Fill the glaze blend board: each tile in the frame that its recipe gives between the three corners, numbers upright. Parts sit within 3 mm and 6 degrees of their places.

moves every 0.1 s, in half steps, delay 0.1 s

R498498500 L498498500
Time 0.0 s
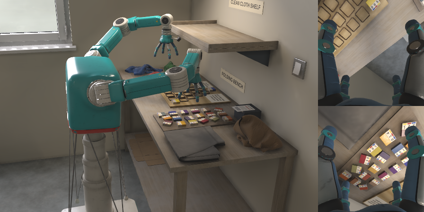C522 R547654665500600499474501596126t500427623i572500623m500572623r428500623e522611598 L513626771499600500527500404126t500573623i573500623m500427623r427500623e444585785

R498502500e502516502 L498502500e504514504
R498516500e506546502 L498516500e510542512
R498534500e510572504 L500534500e512566516
R500546500e510582504 L500546500e514576516
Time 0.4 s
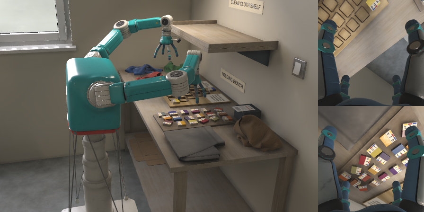C522 R547657665500600499474501596126t500427623i572500623m500572623r428500623e523615598 L513629771499600500527500404126t500573623i573500623m500427623r427500623e445590787

R500552500e510584504 L498552500e514580516
R498546500e508574506 L498546500e512572512
R498540498e508566504 L498540500e512566508
R498538498e508566506 L498538498e512566510
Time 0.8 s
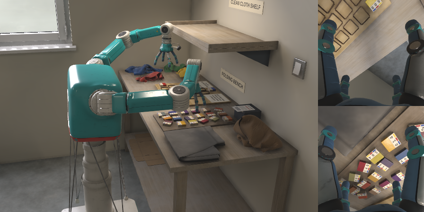C522 R547669665500600499474501596126t500427623i572500623m500572623r428500623e525633599 L514640771499600500527500404126t500573623i573500623m500427623r427500623e447606790

R498534500e506562506 L496534498e512562508
R496522500e506554508 L496522500e512556504
Re504536508 Le510542502
hold
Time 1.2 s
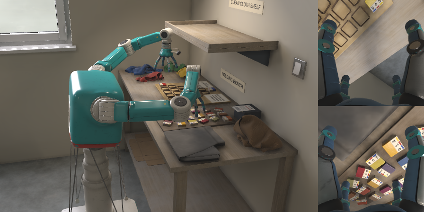C522 R547676665500600499474501596126t500427623i572500623m500572623r428500623e526648601 L513647771499600500527500404126t500573623i573500623m500427623r427500623e450622792

hold
hold
hold
R496498488e500494484 L502506478t500497500i496500500m500503500r504500500e504496496
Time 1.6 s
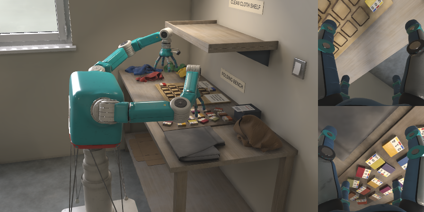C522 R547675665500600499474501596126t500427623i572500623m500572623r428500623e526648601 L513647771499600500527500404126t500573623i573500623m500427623r427500623e450622792

R492494472e500484466 L507514454t500488500i488500500m500512500r512500500e506488490
R492490456e499474446 L513522428500502500500t500488500i488500500m500512500r512500500e516482480
R489490446e497466434 L517530412t500490500i489500500m500511500r511500500e528488474
R489488440e491462430 L517532404500502500500t500493500i489500500m500511500r511500500
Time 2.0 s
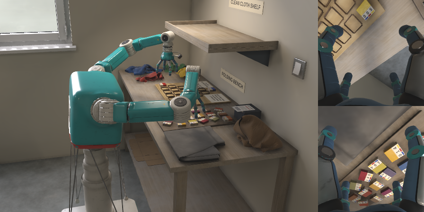C522 R546675658500600499474501596126t500427623i572500623m500572623r428500623e526645594 L516651760499600500526500404110t500562623i561500623m500438624r439500624e453620789

R487488440e487460432 L517532402500504498500t500494500i489500500m500511500r511500500
R487490442 L517534404t500495500i489500500m500511500r511500500
R489490442 L517534406500502500500t500495500i489500500m500511500r511500500
R489490440 L519532404t500493500i489500500m500511500r511500500
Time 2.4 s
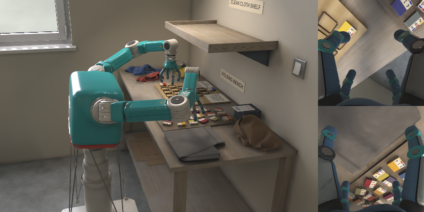C522 R543673645500600499474501596126t500427623i572500623m500572623r428500623e524637579 L520659738500600500524500403091t500554624i550500623m500450623r451500623e462620782

R487488440e475472438 L519532404498502500500t500492500i488500500m500511500r512500500
R487488440e473472440 L517532404t500491500i490500500m500511500r510500500
R487488442e473488442 L517532406500502498500t500491500i495500500m500505500r505500500
R489490442 L519532404500504498500t500491500i496500500m500505500r504500500
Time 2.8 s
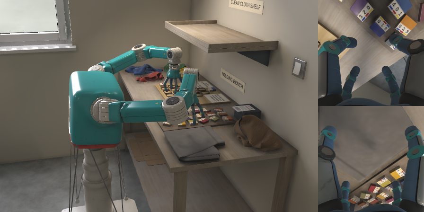C522 R541671632500600500474501596126t500427623i572500623m500572623r428500623e519633566 L524667717499600500523500403070t500545624i537500624m500462624r463500624e473623770

R489490442 L519532404t500498499i494500499m500505499r506500499
R487488442502500500500 L517532406500502500500t500490498i482500495m500518495r518500495
R487488442 L517532406t500497499i498500499m500502499r502500499
R489490448 L515528416500502498500t500489498i489500497m500511497r511500497
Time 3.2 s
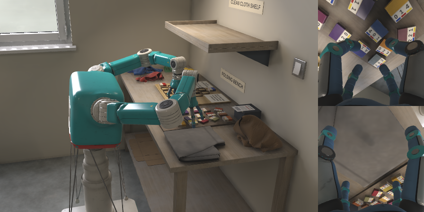C522 R538669619500600500474500596126t500427623i572500623m500572623r428500623e513632555 L529675696499600500521500402051t500537622i527500622m500472622r473500622e482626754

R490492458 L511522432t500499501i509500502m500492502r491500502
R494494472 L507514454498502500500t500500501i507500502r493500502
R496494484 L504508474
R496496494 L502502490
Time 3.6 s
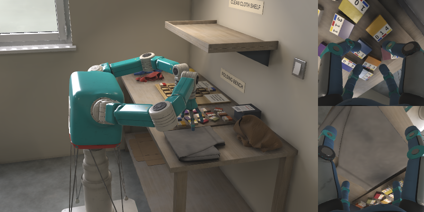C522 R537668610500600501474500596126t500427623i572500623m500572623r428500623e507632547 L532680683499600500520500402052t500533623i532500623m500469623r468500623e486629740

L500498498500500498500
hold
hold
hold
hold
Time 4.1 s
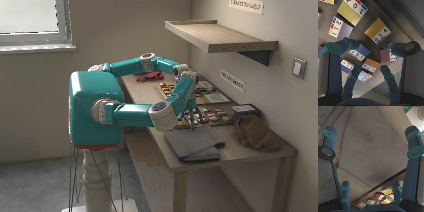C522 R537668610500600500474500596126t500427623i572500623m500572623r428500623e506632547 L532680682500600500520500402055t500534623i534500623m500466623r466500623e487630739

R498496498 L496496500
R498494498 L496494500
hold
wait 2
L500510490t500501500i501500500m500499500r499500500
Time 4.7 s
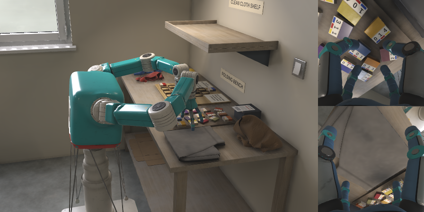C522 R537667610500600500474500596126t500427623i572500623m500572623r428500623e506631547 L532680682500600500519500402055t500534623i534500623m500466623r466500623e487629739

L504524482
R498498500 L508532474
L508534474m500499500
L504526480500502500500
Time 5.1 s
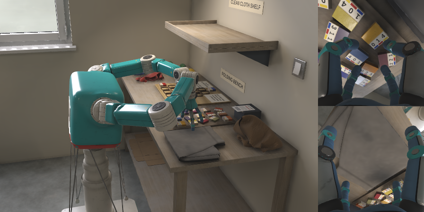C522 R537667610500600500474500596126t500427623i572500623m500572623r428500623e506631547 L533685678500600500519500402056t500535623i535500623m500465623r465500623e488633734

L502514488
hold
hold
hold
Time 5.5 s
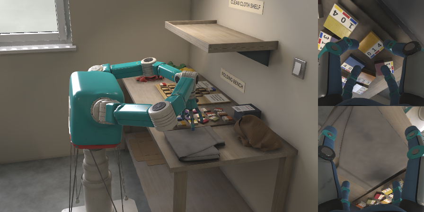C522 R537667610500600500474500596126t500427623i572500623m500572623r428500623e506631547 L534689676500600500519500402057t500535623i535500623m500465623r465500623e488635732

L498506500
L498518498500498500500
L498526498
L500528500
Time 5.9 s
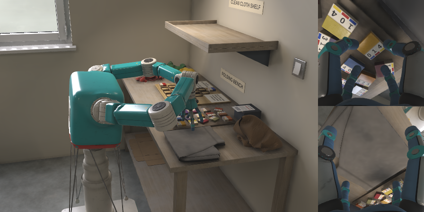C522 R537667610500600500474500596126t500427623i572500623m500572623r428500623e506631547 L534692676500600500519500402057t500535623i535500623m500465623r465500623e488637732

L500526500
L498524500t500496500i495500500m500504500r505500500
L498518500t500489500i489500500m500511500r511500500
L498508500t500496499i494500499m500505499r506500499
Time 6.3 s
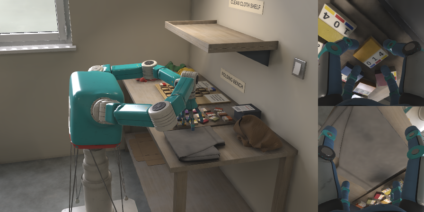C522 R537667610500600500474500596126t500427623i572500623m500572623r428500623e506631547 L534698676500600500519500402054t500533623i533500623m500466623r467500623e489640732

L498502500t500498500i497500500m500502500r503500500
Lt500498499i497500499m500502499r503500499
Lt500493499i491500498m500509498r509500498
L500496500t500489497i485500495m500514496r515500495
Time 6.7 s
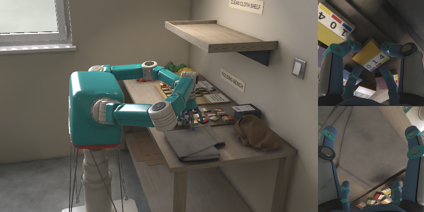C522 R537667610500600500474500596126t500427623i572500623m500572623r428500623e506631547 L534699676500600500519500402044t500528623i529500623m500471623r471500623e489640732

L500494500t500489497i483500494m500516495r517500494
L498480500t500490496m500515495
L498464500
L498454508
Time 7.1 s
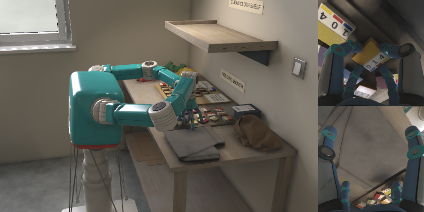C522 R537668610500600500474500596126t500427623i572500623m500572623r428500623e506631547 L534697676500600500519500402041t500527623i527500623m500472623r473500623e489638732

L496454520
L496466540
L493480562
L491490582500498500500
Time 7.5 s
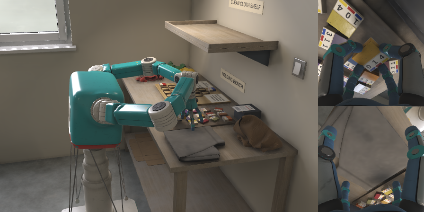C522 R537667610500600500474500596126t500427623i572500623m500572623r428500623e506631547 L534689681500600500519500402041t500527623i527500623m500472623r473500623e488635737

L491494596
L491496602
L491496604
L491498604502498500500
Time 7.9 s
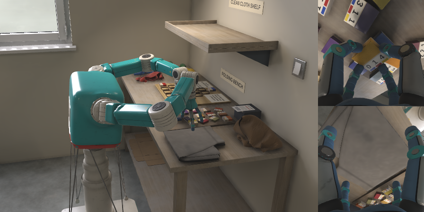C522 R537668610500600500474500596126t500427623i572500623m500572623r428500623e506631547 L532688701500600499520499402041t500527623i527500623m500472623r473500623e484634755

L491498602
L489496602e459494568
L491496604
L491496604500498500500
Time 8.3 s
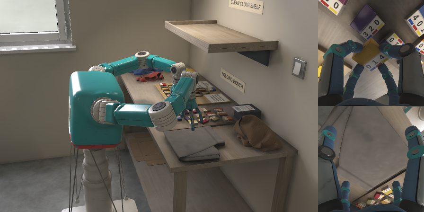C522 R537667610500600500474500596126t500427623i572500623m500572623r428500623e506631546 L530688727500600500521500402041t500527623i527500623m500472623r473500623e473633775

L491498602
L491496602
L491496602
L491496602500498500500
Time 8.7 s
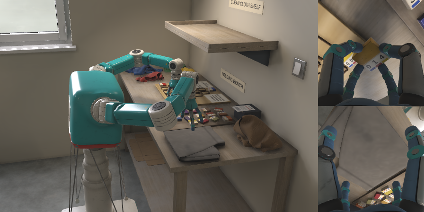C522 R537668610500600500474500596126t500427623i572500623m500572623r428500623e506631546 L528688747500600500522500402041t500527623i527500623m500472623r473500623e466634784

L491496600
L491498586
L493502570
L495508548
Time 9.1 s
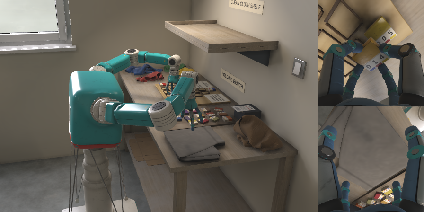C522 R537667610500600500474500596126t500427623i572500623m500572623r428500623e506631546 L526688768500600500523500403041t500527623i527500623m500472623r473500623e457635791

L496512528
L498512514502498500500
L498510504
hold
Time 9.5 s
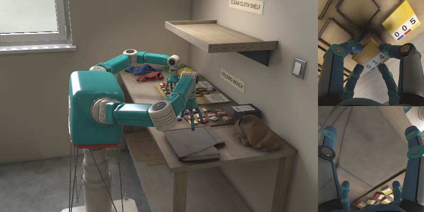C522 R537667610500600500474500596126t500427623i572500623m500572623r428500623e506631546 L526691776500600500523500403041t500527623i527500623m500472623r473500623e455636793

hold
hold
L498500498
L498506498
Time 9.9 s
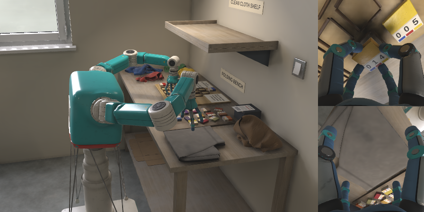C522 R537667610500600500474500596126t500427623i572500623m500572623r428500623e506631546 L526693776500600500524500403041t500527623i527500623m500472623r473500623e455637793

L498510498
L500510498
L500510498
L498510500
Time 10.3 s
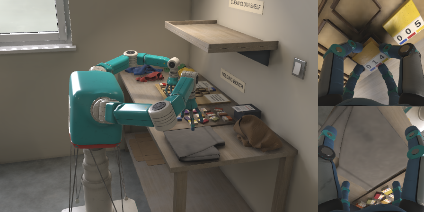C522 R537667610500600500474500596126t500427623i572500623m500572623r428500623e506631546 L526695776500600500524500403041t500527623i527500623m500472623r473500623e456638793

L498510500
L498506500
L498502500
hold
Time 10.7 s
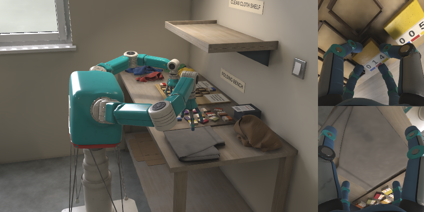C522 R537667610500600500474500596126t500427623i572500623m500572623r428500623e506631546 L526698776500600500524500403041t500527623i527500623m500472623r473500623e456639793

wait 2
Lt500495499i492500498m500507498r508500498
L498498498t500499500i499500500m500501500r501500500
Lt500502500i501500500m500499500r499500500
L498494500t500503500i503500500m500497500r497500500
L498482500t500504500i504500500m500496500r496500500
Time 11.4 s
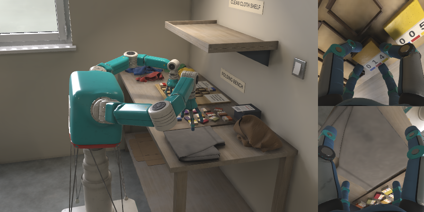C522 R537667610500600500474500596126t500427623i572500623m500572623r428500623e506631546 L526698776500600500524500403044t500528623i529500624m500471623r472500624e456639793

L498470498
L496464484500496500500t500503500i504500500r496500500
L494464464498492500500t500503500i504500500m500497500r496500500e500476494
L491470442500488500500t500504500i505500500m500496500r495500500
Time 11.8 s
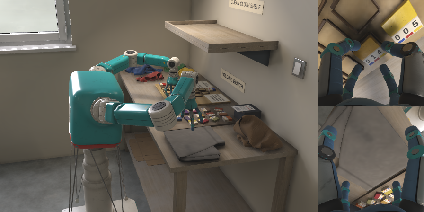C522 R537667610500600500474500596126t500427623i572500623m500572623r428500623e506631546 L526693774500600500525500403051t500532623i532500624m500468623r468500624e456637793

L487480424500484500500t500504500
L487490412500480500500
L485496406500478500500
L485498402500478500500m500499500
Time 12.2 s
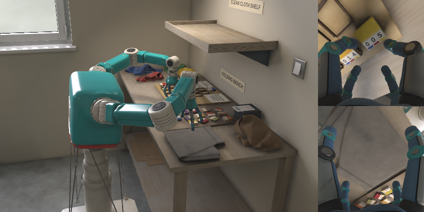C522 R537667610500600500474500596126t500427623i572500623m500572623r428500623e506631547 L524689759500600500536500407059t500536623i537500624m500464623r463500624e458634790

L485496402498478500500
L485496404498478500500
L485496404500478500500
L485498402500478500500
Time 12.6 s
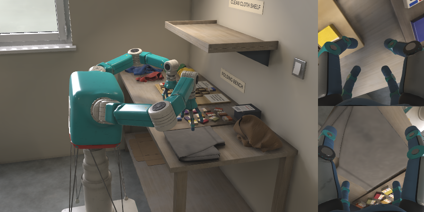C522 R537667610500600500474500596126t500427623i572500623m500572623r428500623e506631547 L521689737500600500551500414060t500537623i537500624m500463623r463500624e465633784

L485498402498478500500
L485496404498478500500e539488444
L485498404500478500500
L487498410500480500500
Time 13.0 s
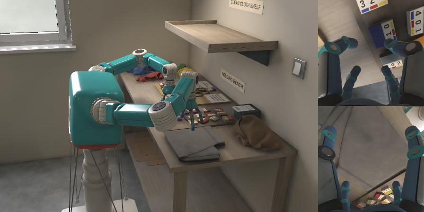C522 R537668610500600500474500596126t500427623i572500623m500572623r428500623e506631547 L517689713500600500566500425060t500537623i537500624m500463623r463500624e476630769

L487500420500480500500
L489502436500484500500
L493506450498490500500
L494508470498494500500
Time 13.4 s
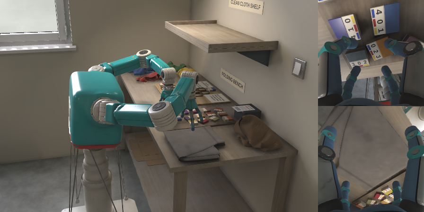C522 R537667610500600500474500596126t500427623i572500623m500572623r428500623e506631547 L515690698500600500575501434060t500537623i537500624m500463623r463500624e480630761

L496508484500496498500
hold
L498500498500500500500
hold
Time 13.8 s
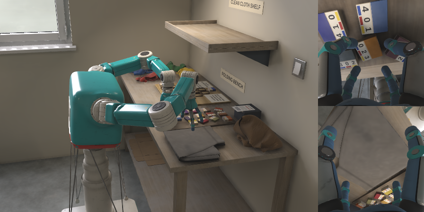C522 R537667610500600500474500596126t500427623i572500623m500572623r428500623e506631547 L515692693500600500577500436060t500537623i537500624m500463623r463500624e482631757

hold
L500504500
L500514500
L498518500
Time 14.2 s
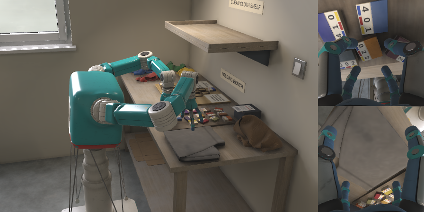C522 R537667610500600500474500596126t500427623i572500623m500572623r428500623e506631547 L515692693500600500577500436060t500537623i537500624m500463623r463500624e482631757

L498518500
L498516500
L498514500
L498508498
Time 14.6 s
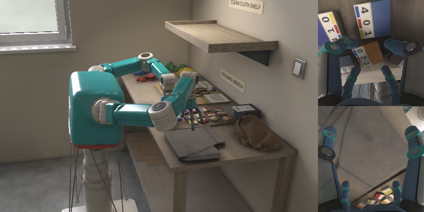C522 R537667610500600500474500596126t500427623i572500623m500572623r428500623e506631547 L515697693500600500577500436060t500537623i537500624m500463623r463500624e483634758

L500502496
hold
L500500498t500496500i495500500m500504500r505500500
L498500500t500488500i487500500m500512500r513500500
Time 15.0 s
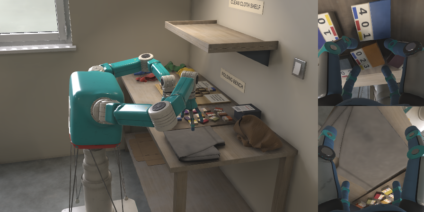C522 R537667610500600500474500596126t500427623i572500623m500572623r428500623e506631547 L515698693500600500577500436060t500537623i537500624m500463623r463500624e483635757

L496500502t500488500
Lt500500499i498500499m500502500r502500499
L498498502t500500498i496500497m500504498r504500497
Lt500495497i490500495m500509496r510500495
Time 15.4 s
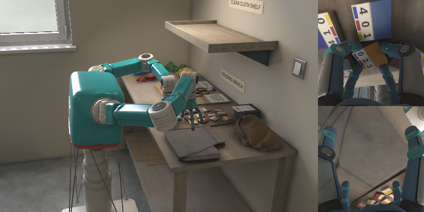C522 R537667610500600500474500596126t500427623i572500623m500572623r428500623e506631547 L515699693500600500577500436046t500529624i530500624m500470624r470500624e483635757

Lt500492497i487500495m500512495r513500495
L498494500m500510496
L498480500t500494498r511500496
L498466500m500509497
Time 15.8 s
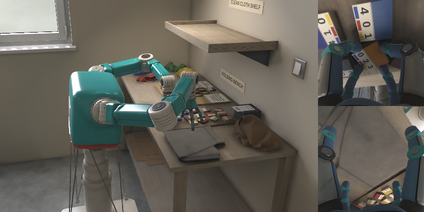C522 R537668610500600500474500596126t500427623i572500623m500572623r428500623e506631547 L515699694500600500577500436044t500529622i529500622m500472622r472500622e483635758

L498456508500498500500
L500456520500494500500
L502466540500486500500
L503480560500478500500
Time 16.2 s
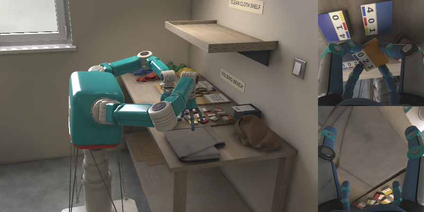C522 R537667610500600500474500596126t500427623i572500623m500572623r428500623e506631547 L515690697500600500579500439044t500529622i529500622m500472622r472500622e480630761

L505490580500472500500
L505496596500468500500
L505498602500464500500
L505498602500464500500
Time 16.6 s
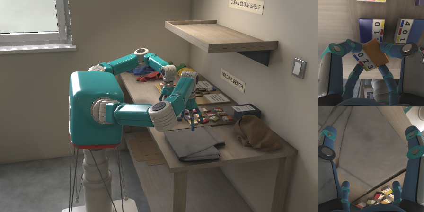C522 R537668610500600500474500596126t500427623i572500623m500572623r428500623e506631547 L516689713500600500589500455044t500529622i529500622m500472622r472500622e474630771

L505496600500466500500e453496553
L507496600500464500500e453494547
L507496602502464500500
L507498602502464500500
